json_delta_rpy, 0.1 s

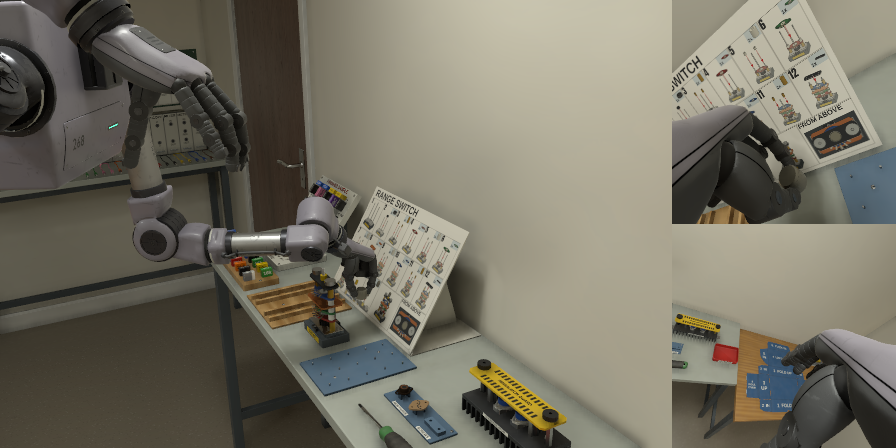R 325 -310 599, 0 0 -100, 100 0 0, 96, tips 15 -12 123, 26 105 124, 5 106 125, -16 106 122, -40 102 103. L 462 357 128, 0 3 -100, -71 -70 -2, 8, tips 14 -30 124, 22 -63 125, 5 -44 63, -12 -43 56, -28 -40 51. Base. Camera 550 -956 752, -10 94 -33, 100 9 -4

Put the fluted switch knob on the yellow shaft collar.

{"left": {"position": {"x": -11.4, "y": 5.0, "z": 17.1}, "rotation": {"roll": 0.3, "pitch": 0.2, "yaw": -4.2}, "grip": 0.00}}
